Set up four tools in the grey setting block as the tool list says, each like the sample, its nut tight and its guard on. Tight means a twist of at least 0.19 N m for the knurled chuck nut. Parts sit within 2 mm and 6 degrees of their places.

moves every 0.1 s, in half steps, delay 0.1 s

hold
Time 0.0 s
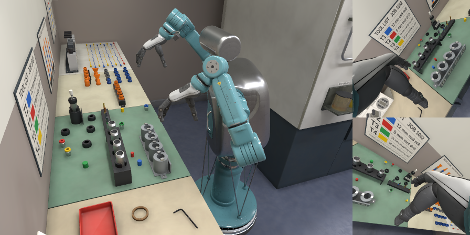C532 R478605528500600500400500498096t515488623i524605624m506606625e514576598 L509620440500600500600500502096t515512623i521394624m504394625e564629408

hold
Ri501500500
Ri502500500m501500500
Rm502500500
Rm502500500
hold
Ri501500500
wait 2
R502492500 L502494500
R504478500e494494496 L504478500e506478500
R506460500500500502500e494482494 L504460500500500502500e512460500
R504450500e500472494 L504450500e518446501
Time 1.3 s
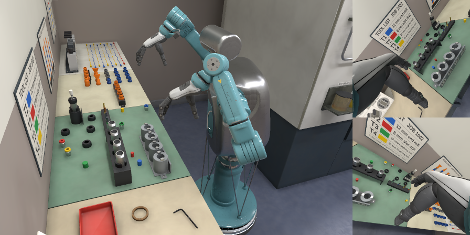C532 R479600528500600500400500498096t515488623i524605624m506606625e513575598 L510616440499600500600501502096t515512623i521394624m504394625e565624408

R500454500e502472492 L500454500e518444501
R494466500e500474494 L496464500e516452501
R492482500500500498500e496482498 L494480500500500498500e508470500
L496494500
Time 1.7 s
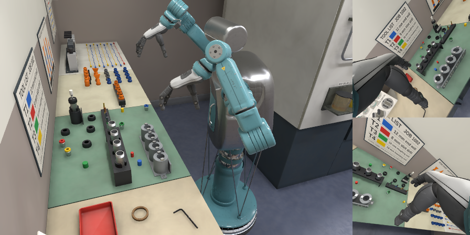C532 R478592528500600500400500498096t515488623i524605624m506606625e514569596 L509608440500600500600500502096t515512623i521394624m504394625e569614408

hold
L498502500
hold
hold
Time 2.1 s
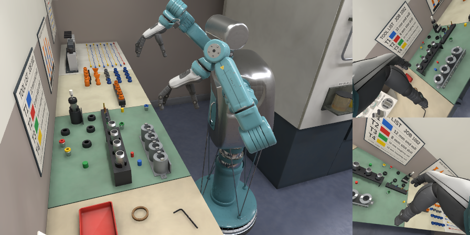C532 R478593528500600500400500498096t515488623i524605624m506606625e513569597 L509608440500600500600500501096t515512623i521394624m504394625e569614408

hold
B500506502
B500516504
B500527507
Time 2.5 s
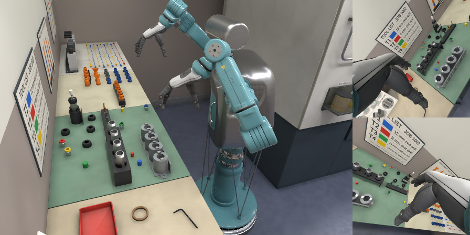C532 R478593525500600500400500498096t515488623i524605624m506606625e513569593 L510608437500600500600500502096t515512623i521394624m504394625e569614405

B499537510
B499546513
B499554515
B499560516
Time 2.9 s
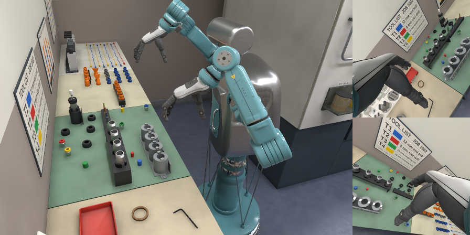C532 R480593497500600500400500493096t515488623i524605624m506606625e512569571 L516608410500600500600500507096t515512623i521394624m504394625e576614385

B499563517
B499565518
B499565518
B499563517
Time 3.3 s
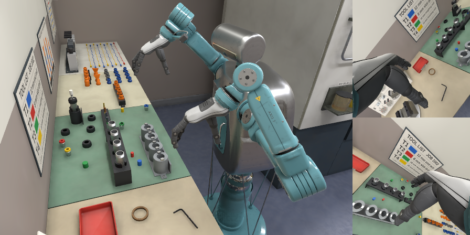C532 R484593461500600500401500488096t515488623i524605624m506606625e512569538 L524608377500600500599500512096t515512623i521394624m504394625e585614355

B499559516
B499553515
B499545513
B500537510
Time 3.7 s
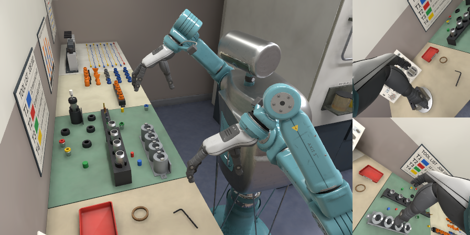C532 R488593436500600500401500484096t515488623i524605624m506606625e513569510 L532608354500600500599500516096t515512623i521394624m504394625e595614331

B500527507
B500516504
hold
hold
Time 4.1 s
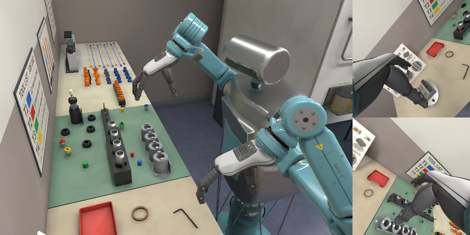C532 R490593427500600500402500483096t515488623i524605624m506606625e514569501 L535608345500600500599500517096t515512623i521394624m504394625e598614323

hold
hold
hold
hold
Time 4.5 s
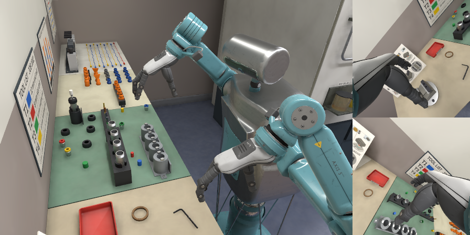C532 R490593428500600500402500483096t515488623i524605624m506606625e514569501 L535608346500600500599500517096t515512623i521394624m504394625e598614324

hold
hold
R502502496498500498500
R504506490494500494500
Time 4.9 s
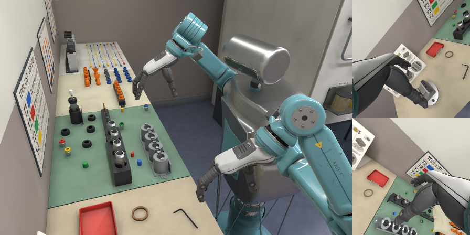C532 R490593427500600500402500483096t515488623i524605624m506606625e514569501 L535608346500600500599500517096t515512623i521394624m504394625e598614324

R509510482486500489500e496502504
R515514475481502483500e496502506
R523516465473502475500e494506508
R530516457467504467500e490510508
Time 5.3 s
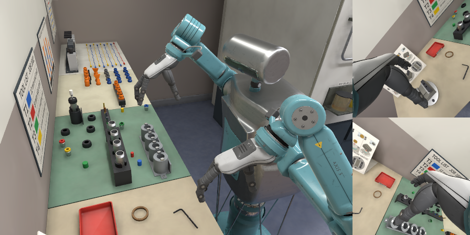C532 R494595421512598486402510483096t515488623i524605624m506606625e513570502 L535608346500600500599500517096t515512623i521394624m504394625e598614324

R536514451462508460500e488512509
R544508446458512452500e486514509
R550500442452516440500e484516511
R551486440451522430500e483516513
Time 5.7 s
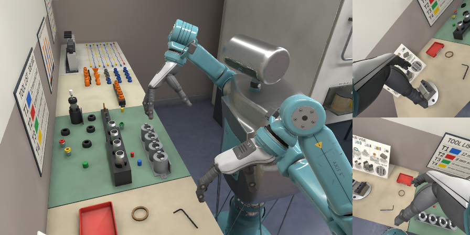C532 R504596409541580457409538484096t515488623i524605624m506606625e510573504 L535608346500600500599500517096t515512623i521394624m504394625e598614324

R547472440449528420500e483518515
R542456442450532410500e481522515
R528440449450538398500e479524517
R506424456453542386500e479526519
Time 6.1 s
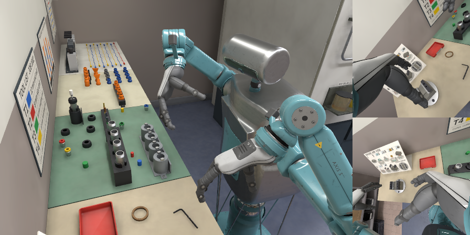C532 R514583394560513421452585478096t515488623i524605624m506606625e507577506 L534608346500600500599500517096t515512623i521394624m504394625e598614324

R479418465457546376500e479528519
R451418476461548366500e479528519
R420426487464548358500e481528521
R388446499466550352500e481530521
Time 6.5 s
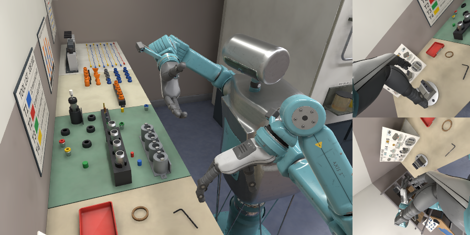C532 R499564389508451413531584456096t515488623i524605624m506606625e503582510 L535608346500600500599500517096t515512623i521394624m504394625e598614324

R361474514468550349500e481532521
R347504528468550345500
R344532540468548347500
R368534543468544359500
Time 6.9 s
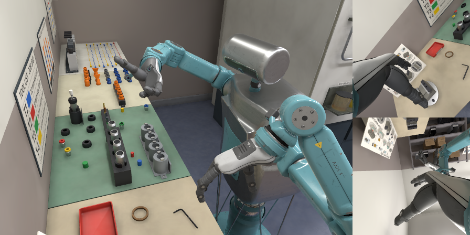C532 R469566395436465432567519428096t515488623i524605624m506606625e499589514 L534608346500600500599500517096t515512623i521394624m504394625e598614324

R408514538469540379500
R445498530470534397500e506486494
R469498523474530407500e506488490
R483510519480526411500e508484488
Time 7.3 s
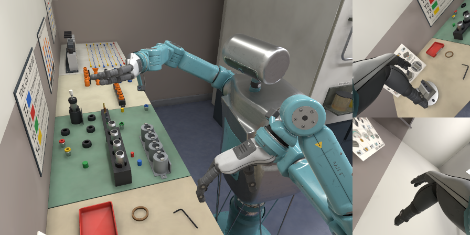C532 R453570403413517454535457417096t515488623i524605624m506606625e500588514 L535608346500600500599500517096t515512623i521394624m504394625e598614324

R499520518486522413500e510480490
R511536520491522416500e508486494
R507560530495526416500e504490496
R492588548503534416500e502496504
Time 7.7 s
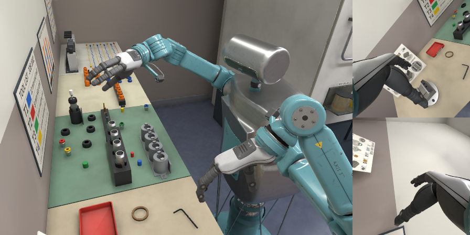C532 R455582409436569468480444419096t515488623i524605624m506606625e501585513 L535608346500600500599500517096t515512623i521394624m504394625e598614324

R481608563509540420500e498506512
R483610571513540428500e493512514
R491600570513538438500e491516514
R501584564514534447500e496510512
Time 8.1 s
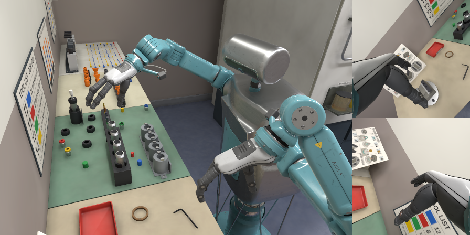C532 R453603423467593486440468426096t515488623i524605624m506606625e500587516 L534608346500600500599500517096t515512623i521394624m504394625e598614324

R508572556514530455500
R510554546512526462500
R511542536509520470500
R509528526507514478500
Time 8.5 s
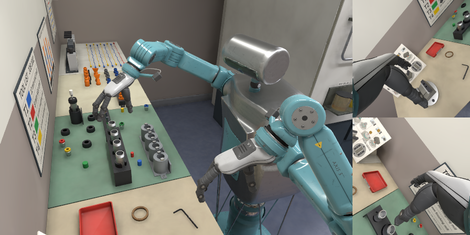C532 R456616434494600497422493438096t515488623i524605624m506606625e499589517 L535608346500600500599500517096t515512623i521394624m504394625e598614324

R507518516507508486500
R504508508
hold
R500500500500500500500
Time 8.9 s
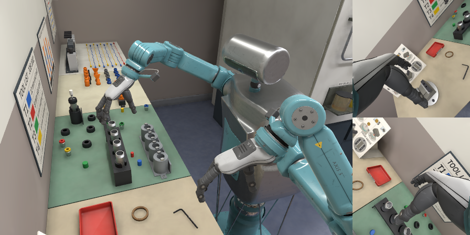C532 R457618436500600500419500441096t515488623i524605624m506606625e499589518 L534608346500600500599500517096t515512623i521394624m504394625e598614324

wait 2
R498508500t500503501i500494501m500497500
R498520498t500508501i500488501m500491500
R496540498t500511501i500486501m500488500
R496558498t500512500i500488500m500488500
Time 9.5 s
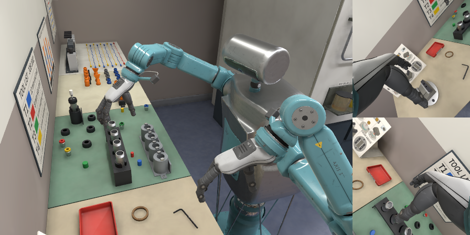C532 R457622436500600500419500441085t515496624i524594626m506598625e498591518 L535608346500600500599500517096t515512623i521394624m504394625e598614324

R494580498t500511500i500489500m500488500e488530511
R494594498t500512500i500489500m500488500
R496598496t500514500i500489500m500488500
R496592498t500512500i500494500m500488500
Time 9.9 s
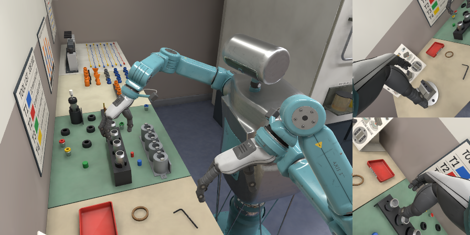C532 R456641435500600500419500441056t515510624i524580626m506583625e495599520 L535608346500600500599500517096t515512623i521394624m504394625e598614324

R498574498t500510500i500495500m500495500
R498556500t500503500i500496500m500495500
R500532500t500502500m500497500
R500516500e500500500
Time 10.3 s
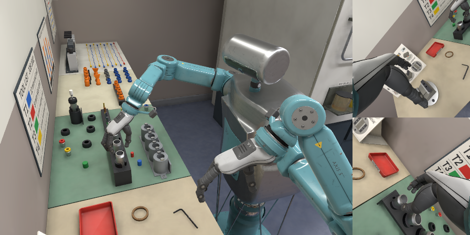C532 R455653435500600500419500441041t515518624i524574626m506575625e494606521 L534608346500600500599500517096t515512623i521394624m504394625e598614324

Rt500507499i500496499m500496499
Rt500501500i500500499m500499500
Ri500501500
hold
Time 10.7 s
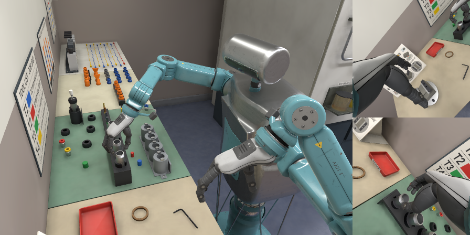C532 R455654435500600500419500441037t515521624i524573625m506573625e494605521 L534608346500600500599500517096t515512623i521394624m504394625e598614324

hold
R500512498
R500524498
R500538500
R500542500t500503500i500497500m500497500
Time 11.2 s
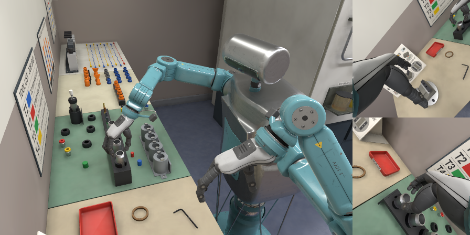C532 R455657435500600500419500441039t515520624i524574625m506573625e494608520 L534608346500600500599500517096t515512623i521394624m504394625e598614324

R500532500t500505500i500495500m500495500
R500518500t500505500i500495500m500495500
Rt500501500i500499500m500499500
Rt500506499i500497499m500497499
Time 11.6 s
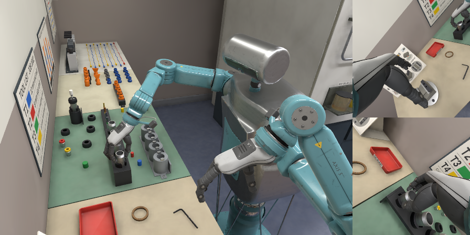C532 R455663435500600500419500441030t515524624i524569625m506568625e493610520 L535608346500600500599500517096t515512623i521394624m504394625e598614324

Rt501512497i499495499m500495498
Rt501519495i499491498m500491497
Rt502526491i498488497m500488495
hold
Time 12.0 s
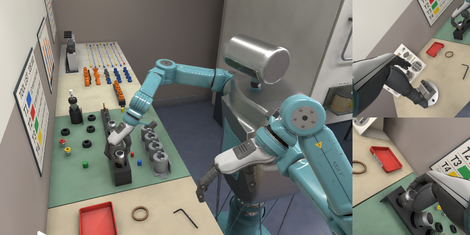C532 R455663435500600500419500441024t516527624i524566625m506567625e493610520 L535608346500600500599500517096t515512623i521394624m504394625e598614324

Rt502526491i498488497m500487496
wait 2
Rm499487495
hold
R500490500
R500474500
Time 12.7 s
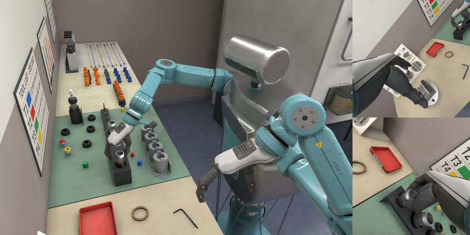C532 R455662435500600500419500441023t515528624i523566625m506566625e493610520 L534608346500600500599500517096t515512623i521394624m504394625e598614324

R500444500
R500420500
R502408500e508454494
R506410500500502500500e510452494
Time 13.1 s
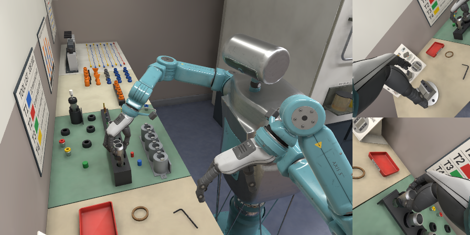C532 R455649435500600500419500441023t516528624i523566625m506566625e494604520 L534608346500600500599500517096t515512623i521394624m504394625e598614324

R522424507500508500500e512454504
R541442516500514500500e513458517
R569456525500522500500e515460525
R591464532500530500500e519454527
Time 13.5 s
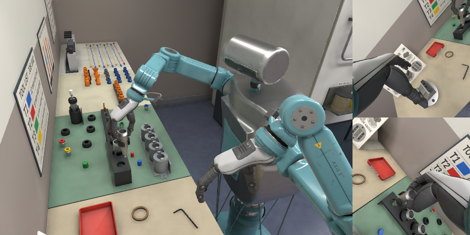C532 R466635439500600500412500452023t516528624i523566625m505566625e497595523 L534608346500600500599500517096t515512623i521394624m504394625e598614324

R605480536500534500500e519458525
R605490538500534498500e517464515
R595504536500532498500e514470507
R581516529502528498500e510476494
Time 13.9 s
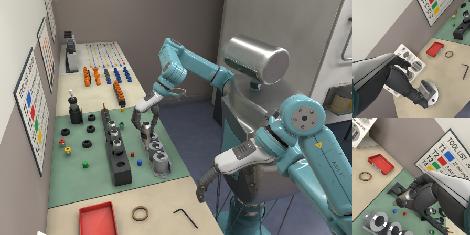C532 R487635446499600499404499473023t516528624i523566625m505566625e501587527 L534608346500600500599500517096t515512623i521394624m504394625e598614324

R557528520502518498500
R532536511502510498500
R512526504
R504514500
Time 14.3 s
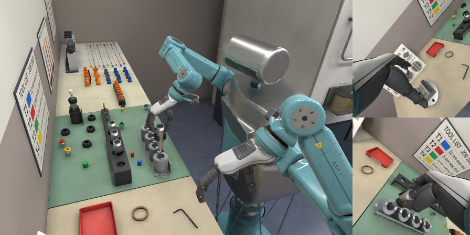C532 R493641448500600500402500480023t516528624i523566625m505566625e500587525 L534608346500600500599500517096t515512623i521394624m504394625e598614324

hold
hold
hold
hold
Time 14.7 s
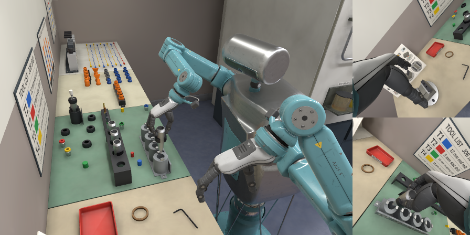C532 R493642448500600500402500480023t516528624i523566625m505566625e500587525 L534608346500600500599500517096t515512623i521394624m504394625e598614324

hold
R502506502500502502500
R504516502
R504524500500500504500t501525491i499488496
R502526500
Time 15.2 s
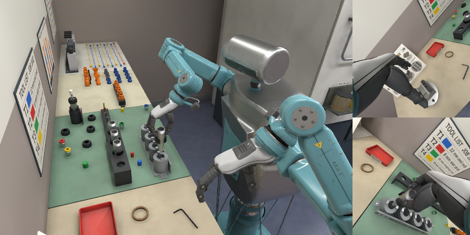C532 R493645448499600500402499480023t515528624i523566625m505566625e500589524 L534608346500600500599500517096t515512623i521394624m504394625e598614324

R502536500
R500548500
R500554500e490524490
R500552500e490524490
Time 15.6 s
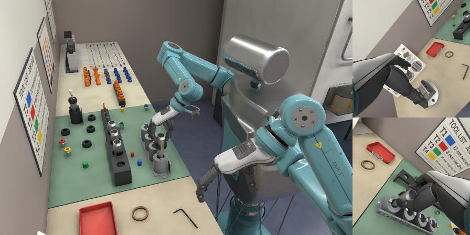C532 R493655448498600500402498480023t515528624i524565625m506566625e497594523 L534608346500600500599500517096t515512623i521394624m504394625e598614324

R502540500e494520490
R500526500e496512494
R500514500
R500508500
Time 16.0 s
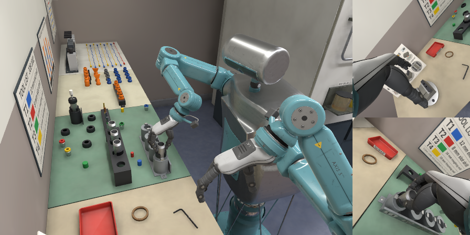C532 R493662448498600500402498480023t515528624i524565625m505566625e496597521 L534608346500600500599500517096t515512623i521394624m504394625e598614324

hold
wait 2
R502498500t501513496i499494498m500493497
Rt500499500i500499500m500499500
Ri500501500m500501500
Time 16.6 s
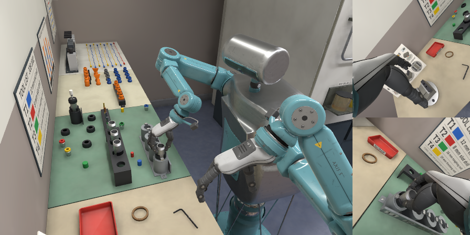C532 R493663448498600500402498481025t515527624i524566625m505567625e496597521 L534608346500600500599500517096t515512623i521394624m504394625e598614324

Rt500499500i500501500m500501500
Rt500499500i500502500m500502500
Rt500497500i500502500m500502500
Rt500493500i500507500m500506499
Rt500494500i499505500m501506499
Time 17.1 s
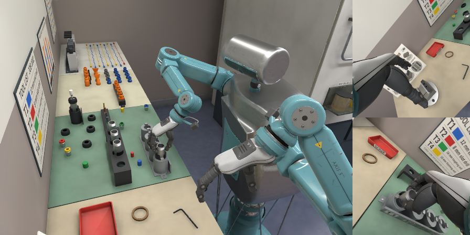C532 R493662448498600500402498480033t515523624i524571625m505571625e496597521 L534608346500600500599500517096t515512623i521394624m504394625e598614324

Rm501503500
R498494500t500499500
R500482500
R494466502500500498500
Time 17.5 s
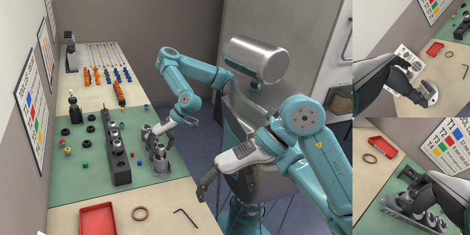C532 R493661448498600500402498480040t515520624i523574625m506574625e496596521 L534608346500600500599500517096t515512623i521394624m504394625e598614324

R486450501500500496500
R464444503
R438446505500498498500
R414456508e507492530
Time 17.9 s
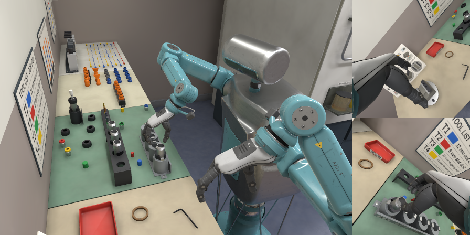C532 R486650449500600500402500480039t515520624i523574625m506574625e498593526 L535608346500600500599500517096t515512623i521394624m504394625e598614324

R398466510500498500500e505496524
R392478510500498502500
R388492509500496502500
R396506510
